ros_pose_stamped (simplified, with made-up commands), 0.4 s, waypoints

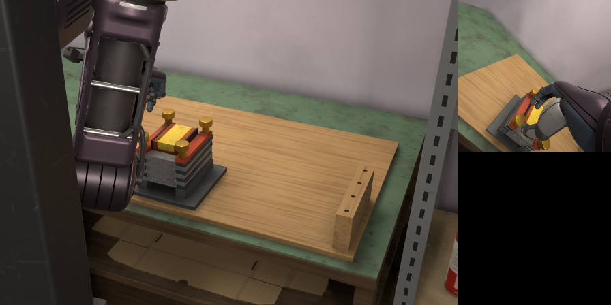R 346 -29 180, 0 1 -100, 99 -13 0, 36, tips 12 15 104, 20 64 106, 6 64 105, -8 34 56, -18 32 50. Base. Camera -607 -414 700, 84 19 -51, 23 -97 1
pose: {position: {x: 0.3459, y: -0.0292, z: 0.1804}, orientation: {x: -0.752, y: -0.659, z: -0.002, w: 0.002}}
gripper: {position: 0.0364}
thumb: {thumb_x: 0.0125, thumb_y: 0.0149, thumb_z: 0.1041}
index: {index_x: 0.0196, index_y: 0.0636, index_z: 0.1055}
middle: {middle_x: 0.0055, middle_y: 0.0641, middle_z: 0.1049}
ring: {ring_x: -0.0083, ring_y: 0.0337, ring_z: 0.0556}
little: {little_x: -0.0177, little_y: 0.0325, little_z: 0.0497}
base: {forward: 0.0000, left: 0.0000, turn_left: 0.000}

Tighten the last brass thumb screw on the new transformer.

pose: {position: {x: 0.3463, y: -0.0297, z: 0.2516}, orientation: {x: -0.752, y: -0.659, z: -0.003, w: 0.002}}
gripper: {position: 0.0366}
thumb: {thumb_x: 0.0120, thumb_y: 0.0143, thumb_z: 0.1042}
index: {index_x: 0.0200, index_y: 0.0634, index_z: 0.1048}
middle: {middle_x: 0.0054, middle_y: 0.0643, middle_z: 0.1050}
little: {little_x: -0.0175, little_y: 0.0324, little_z: 0.0497}
